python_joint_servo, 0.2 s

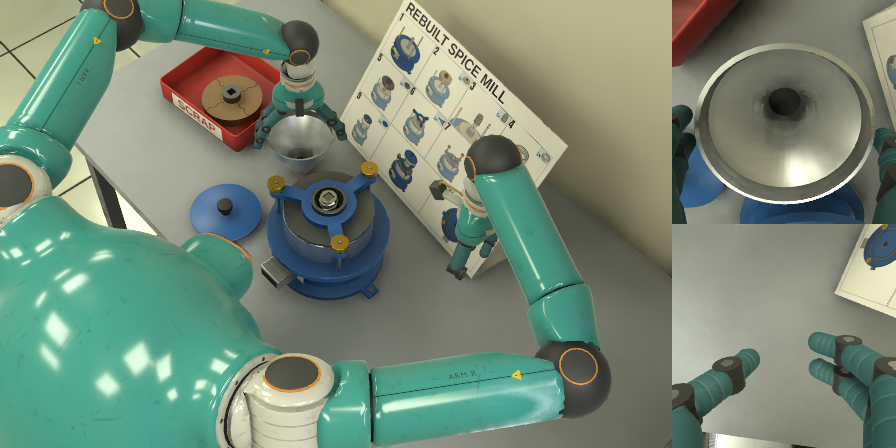R joints 78 68 -55 107 93 -98 53, 442 -245 202, 0 0 -100, 100 5 0, 37, tips 0 -27 145, 12 26 146, -12 27 147. L joints 100 45 -103 74 -73 66 -5, 552 173 85, 0 1 -100, 66 -76 0, 126, tips 0 77 144, 12 -76 145, -12 -77 145. Torso joints 481. Base. Camera -293 -529 1382, 46 34 -82, 60 -80 1
right.servo_j([1.356, 1.192, -0.962, 1.870, 1.625, -1.702, 0.928])
right.gripper.move(0.037)
right.move_thumb(0.000, -0.027, 0.145)
right.move_index(0.012, 0.026, 0.146)
right.move_middle(-0.012, 0.027, 0.147)
left.servo_j([1.745, 0.789, -1.806, 1.295, -1.273, 1.154, -0.083])
left.gripper.move(0.126)
left.move_thumb(0.000, 0.077, 0.144)
left.move_index(0.012, -0.076, 0.145)
left.move_middle(-0.012, -0.077, 0.145)
torso.move(0.481)
base.move(0.000, 0.000, 0.000)

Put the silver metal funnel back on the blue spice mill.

right.move_index(0.012, 0.027, 0.146)
left.move_thumb(0.000, 0.075, 0.145)
left.move_index(0.012, -0.070, 0.146)
left.move_middle(-0.012, -0.069, 0.146)
